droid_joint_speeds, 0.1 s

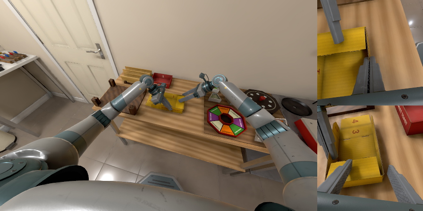R joints 53 31 -53 82 -90 69 -33, 691 -80 57, 7 70 -71, 92 -31 -22, 83. L joints 43 21 -43 94 -107 86 -46, 595 0 36, -7 -61 -79, -99 11 0, 1. Torso joints 756. Base. Camera 132 11 626, 62 10 -78, 15 -99 0

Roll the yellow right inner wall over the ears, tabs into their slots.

[-0.18, 0.27, 0.01, 0.57, -0.57, -0.30, 1.04, 0.35, -0.01, -0.06, -0.05, 0.04, -0.06, -0.02, 0.09, 1.00, 0.001, 0.000, 0.000, 0.00]
